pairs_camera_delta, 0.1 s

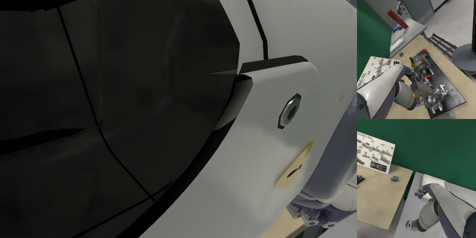R 99 96 278, -16 73 66, 89 -18 41, 71, tips 15 4 124, 23 90 126, 6 90 125, -10 41 66, -22 39 59. L -247 -157 1000, -3 93 38, -56 -33 76, 40, tips 16 -19 124, 24 -74 126, 7 -74 125, -10 -40 66, -21 -39 60. Base. Camera 466, 4 -92 -38

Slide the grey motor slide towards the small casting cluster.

R: position x=-7 y=+7 z=+61 rotation rx=+5.8 ry=-6.0 rz=-0.6 grip=+1 thumb thumb_x=+0 thumb_y=+0 thumb_z=+0 index index_x=+0 index_y=+0 index_z=+0 middle middle_x=+0 middle_y=+0 middle_z=+0 ring ring_x=+0 ring_y=+0 ring_z=+0 little little_x=+0 little_y=+0 little_z=+0 | L: position x=+0 y=+0 z=+0 grip=+1 thumb thumb_x=+0 thumb_y=+0 thumb_z=+0 index index_x=+0 index_y=+0 index_z=+0 middle middle_x=+0 middle_y=+0 middle_z=+0 ring ring_x=+0 ring_y=+0 ring_z=+0 little little_x=+0 little_y=-1 little_z=-1 | base forward=+0 left=+0 turn_left=+0.0
